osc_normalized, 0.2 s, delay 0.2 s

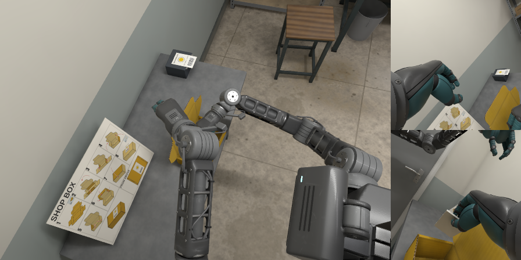R 541 -254 977, 23 63 -74, 30 68 67, 0, tips 16 42 122, 21 58 124, 4 57 124, -13 55 121. L 596 -203 1267, 36 -25 -90, -73 52 -44, 22, tips 15 -28 124, 21 -65 125, 4 -65 125, -12 -65 121. Base. Camera 338 133 1973, 22 -40 -89, -94 -34 -8

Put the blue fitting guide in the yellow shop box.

[0.013, -0.143, -0.044, 0.070, -0.038, 0.091, 1.00, -0.007, 0.003, 0.005, 0.000, 0.000, 0.000, 0.000, 0.000, 0.000, 0.000, 0.000, 0.000, 0.000, 0.000, 0.000, 0.000, 0.000, 0.000, 0.54, 0.000, 0.000, 0.000, 0.000, 0.000, 0.000, 0.000, 0.000, 0.000, 0.000, 0.000, 0.000, 0.000, 0.000, 0.000]
